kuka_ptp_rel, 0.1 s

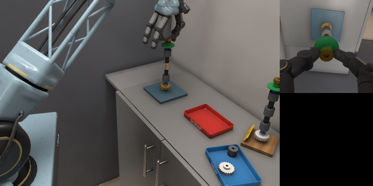R joints -31 46 31 66 -23 74 -141, 621 603 1074, 0 1 -100, -93 -36 0, 23, tips 0 -24 176, 30 95 177, 0 22 178, -30 95 177. Torso joints 480. Camera 276 -498 1514, 17 83 -53, 98 -20 1

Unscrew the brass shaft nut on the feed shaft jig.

PTP_REL {A1 -0.60, A2 -0.16, A3 -1.19, A4 -0.17, A5 0.97, A6 0.16, A7 5.31}
GRIP(23.9)
